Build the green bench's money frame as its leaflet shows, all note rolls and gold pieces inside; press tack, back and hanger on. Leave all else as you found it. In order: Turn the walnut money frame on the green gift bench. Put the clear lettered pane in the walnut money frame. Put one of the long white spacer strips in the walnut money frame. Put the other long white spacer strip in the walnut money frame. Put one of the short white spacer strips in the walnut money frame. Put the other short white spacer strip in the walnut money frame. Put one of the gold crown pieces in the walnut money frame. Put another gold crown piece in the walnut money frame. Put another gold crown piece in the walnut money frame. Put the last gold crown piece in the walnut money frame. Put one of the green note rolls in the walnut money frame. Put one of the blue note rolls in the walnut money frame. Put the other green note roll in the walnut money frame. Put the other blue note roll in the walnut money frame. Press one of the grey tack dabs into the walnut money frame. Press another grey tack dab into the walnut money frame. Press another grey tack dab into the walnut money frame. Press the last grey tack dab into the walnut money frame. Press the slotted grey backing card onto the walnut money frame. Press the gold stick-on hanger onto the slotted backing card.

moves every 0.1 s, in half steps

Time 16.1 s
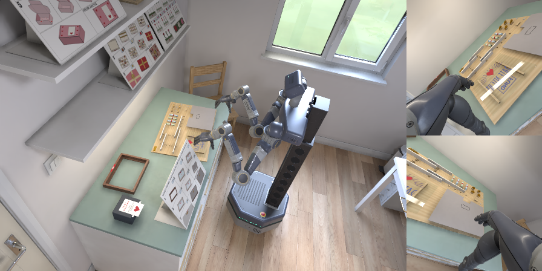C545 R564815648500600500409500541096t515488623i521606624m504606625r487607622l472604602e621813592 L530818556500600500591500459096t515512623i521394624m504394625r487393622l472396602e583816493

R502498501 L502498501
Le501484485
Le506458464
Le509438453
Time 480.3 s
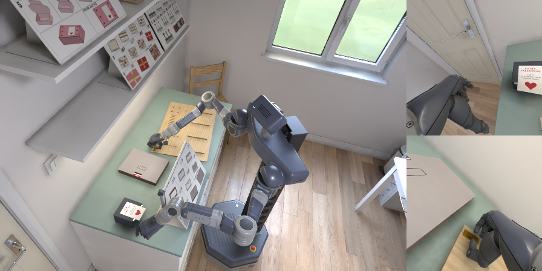C545 R445850570493600501401493512005t518533607i518561608m506543574r490540566l478539560e533766608 L460804400494599511590501543062t515506625i515401625m506457574r491460566l479461560e563752379

Ri500495500
Rt500501500i500495500
Rt500501500i500495500
Rt500502500i501495500
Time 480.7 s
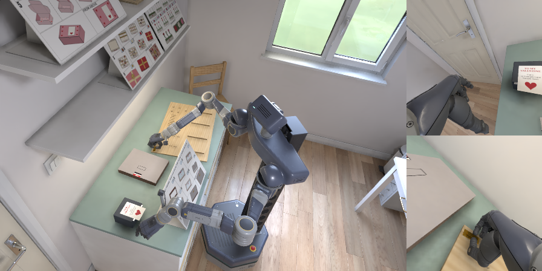C545 R445850570493600501401493512000t518535607i519556608m506543574r490540566l478539560e533766608 L460804400494599511590501543062t515506625i515401625m506457574r491460566l479461560e563752379

Rt500503500i500499500
Rt500500499i500498498m500500499r500500499
Rt501502498i501496497m500500497r500500497l501500497
hold
Rt501504498i501496498m500500497r500500497
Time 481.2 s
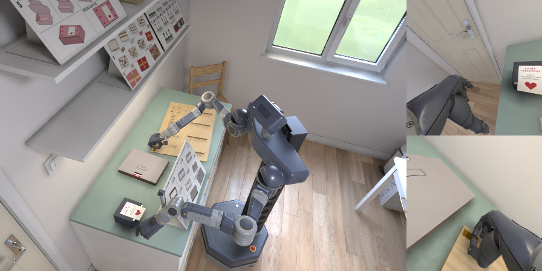C545 R445850570493600501401493513000t518536606i519554607m506544572r490540563l479539557e533766608 L460804400494599511590501543062t515506625i515401625m506457574r491460566l479461560e563752379

Rt500503499i500496499m500500497r500500497l500500498
Rm500500497l500500498
Rm500500497r500500497l500500498
Ri501496498m500500497r500500497l501501498
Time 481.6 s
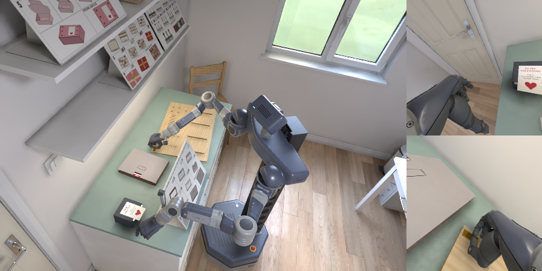C545 R445850570493600501401493512000t518536606i519554608m507544568r490540560l479540555e533766608 L460804400494599511590501543062t515506625i515401625m506457574r491460566l479461560e563752379

R503492499e496486498
R503480499m500500497r500501498l500501498
R501462498502498501500
R502452496502496501500
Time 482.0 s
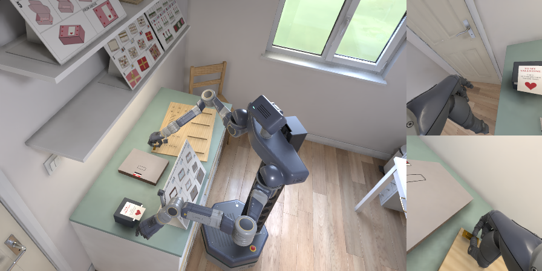C545 R445844570493600501401493511000t518536606i519553608m507544565r490541558l479541553e533762608 L460804400494599511590501543062t515506625i515401625m506457574r491460566l479461560e563752379

R496458480499484502500t500504499i500495498m500501499r499501499
R490472465500472500500
R487482457500466500500e477474483
R486490454500464500500e472476478
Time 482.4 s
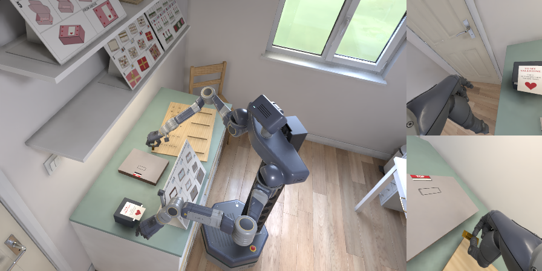C545 R443839562493600500401493491000t517536607i519553609m507545564r490542557l478541552e531756607 L460804400494599510590501543062t515506625i515401625m506457574r491460566l479461560e563752379

R485492456500464500500
R486494454500464500500
R486492454499462502500
R487494452499462502500
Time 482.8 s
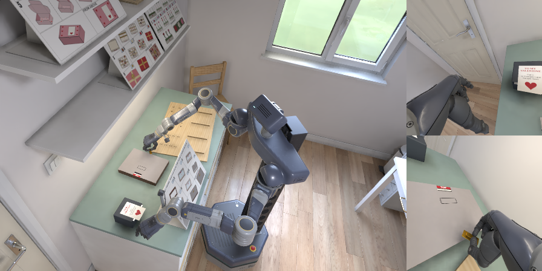C545 R439838552493600497407493464000t517536607i519553609m507545564r490542557l478541552e527756603 L460804400494599511590501543062t515506625i515401625m506457574r491460566l479461560e563752379

R489494453500462500500
R486496454500462500500
R486498454500464500500
R486498454500464500500
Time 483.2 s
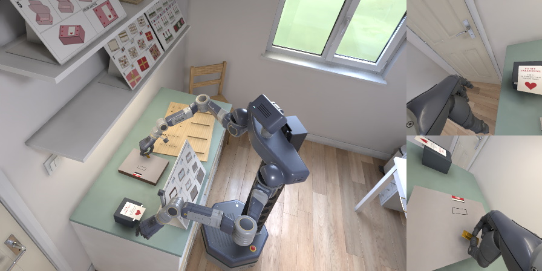C545 R435837542495600496421493440000t517536607i519553609m507545564r490542557l478541552e523767600 L460804400494599511590501543062t515506625i515401625m506457574r491460566l479461560e563752379

R487498452499462502500e468538463
R489498453499462502500
R488498455502464501500
R486500454502464501500
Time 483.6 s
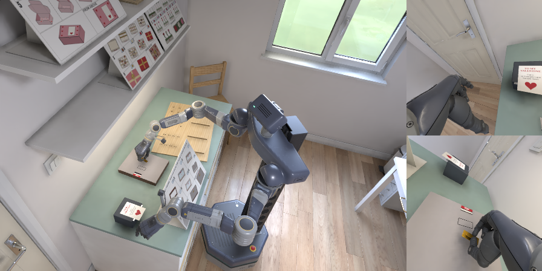C545 R432837531496600494441493420000t517536607i519553609m507545564r490542557l478541552e517774592 L460804400494599510590501543062t515506625i515401625m506457574r491460566l479461560e563751379

R486500454499462502500
R485500456500464500500
R489500462500470500500
R494498471499478502500
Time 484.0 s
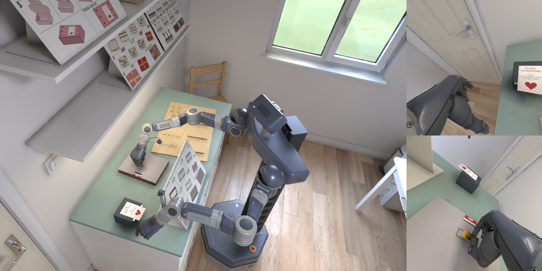C545 R429838522498600493462493408000t517536607i519553609m507545564r490542557l478541552e509778579 L460804400494599511590501543062t515506625i515401625m506457574r491460566l479461560e563751379

R498498486499488502500
R502498496502496501500
hold
hold
hold
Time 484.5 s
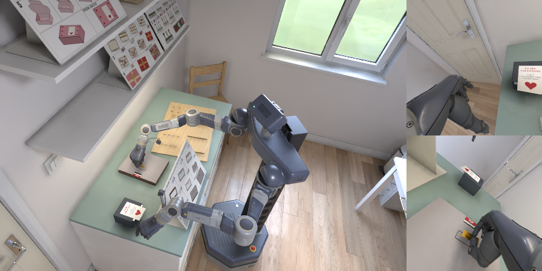C545 R429838521497600493465493406000t517536607i519553609m507545564r490542557l478541552e508778576 L460804400494599511590501543062t515506625i515401625m506457574r491460566l479461560e563751379

hold
hold
R506508501500506500500
R509518500500510500500
R509520500
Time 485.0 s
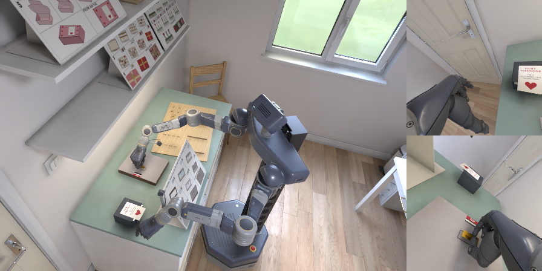C545 R429840521497600494461493408000t517536607i519553609m507545564r490542557l478541552e509779577 L460804400494599511590501543062t515506625i515401625m506457574r491460566l479461560e563751379

R506516501500504500500e497506497
R504514500e497500497
R503510499e497502492
R503504499
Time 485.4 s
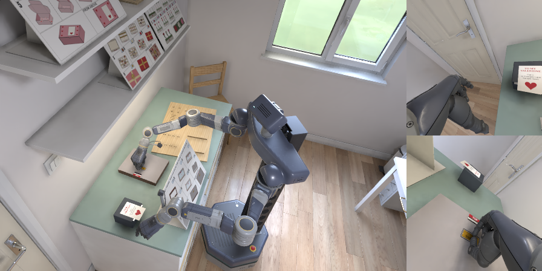C545 R430843521497600494460493408000t517536607i519553609m507545564r490542557l478541552e509780578 L460804400494599511590501543062t515506625i515401625m506457574r491460566l479461560e563751379

Rt501503499i501497498
Rt500501499i500499499
Rt500499500i500501500
Rt500497500i500502500
R502500501t500499500i500501500
Rt500498500i499502500
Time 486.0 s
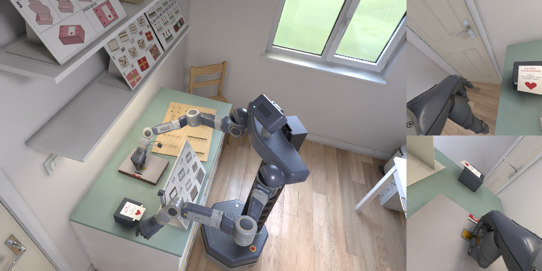C545 R430843521497600494460493408000t517535606i519555609m507545564r490542557l478541552e509780578 L460804400494599511590501543062t515506625i515401625m506457574r491460566l479461560e563751379

Rt500497500i499503500
Rt500497501
Rt500496501i499506500m500499503r500500502l500500502
Rt501500500m500499506r500500504
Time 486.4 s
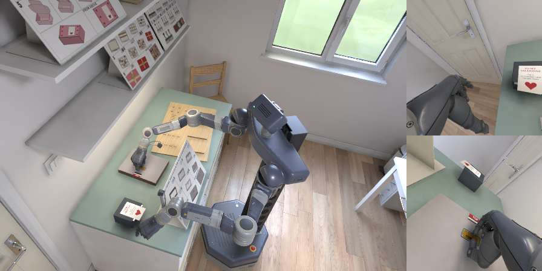C545 R430844521497600494460493408005t517532607i518558609m507544565r490542558l478541553e509780578 L460804400494599511590501543062t515506625i515401625m506457574r491460566l479461560e563751379

Rt500499499i499505499m500500506r500499503l501497503
Rm500500506r500500502l501498503
Rt500499500i500501499m500500505r500500502l501499503
Rm500500502r500500502
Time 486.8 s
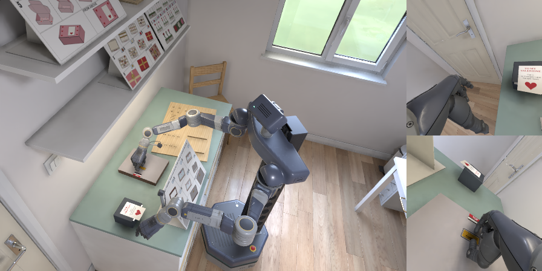C545 R430843521497600494460493408008t517531606i518563608m507544572r490541562l479539557e509780578 L460804400494599511590501543062t515506625i515401625m506457574r491460566l479461560e563751379

R504496500m500500502r500500502l500500502
R504494500r500500502l500500502
R502494501r500500502
hold
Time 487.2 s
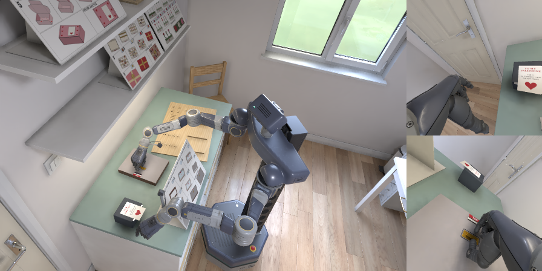C545 R430843521497600494460493409008t518531606i518563608m507543574r490541564l478539559e509780578 L460804400494599511590501543062t515506625i515401625m506457574r491460566l479461560e563751379

Rr500499501
Rr500499501
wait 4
R505490504503500497500
R506484507509500495500
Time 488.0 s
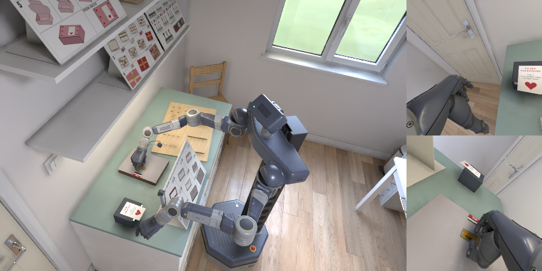C545 R430842521498600495460494408008t518531606i518563608m507543574r490540566l479539559e509779578 L460804400494599511590501543062t515506625i515401625m506457574r491460566l479461560e563751379

R508486512519500493500
R512496517524500491500
R509504515519500491500
R507510510511500494500
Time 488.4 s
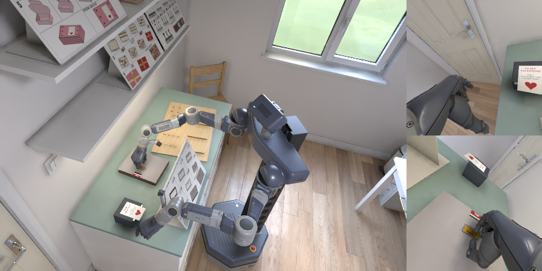C545 R431841525504600509460510409008t518531606i518563608m507543574r490540566l479539559e507774575 L460804400494599511590501543062t515506625i515401625m506457574r491460566l479461560e563751379

R505516504505500498500
R504522502
R504528502
R505534504i499502503
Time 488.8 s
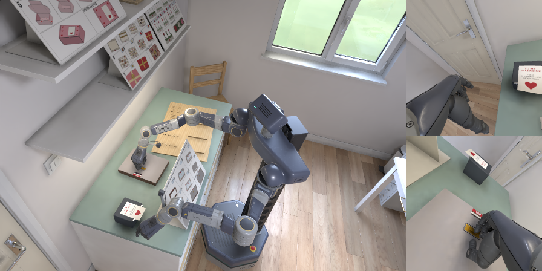C545 R431843525504599510460511409007t518531606i519561604m507543574r490540566l479539559e506775574 L461804399493599511590501543062t515506625i515401625m506457574r491460566l479461560e563751379

Ri499503505
R507530508
Ri498506509
Ri498508510
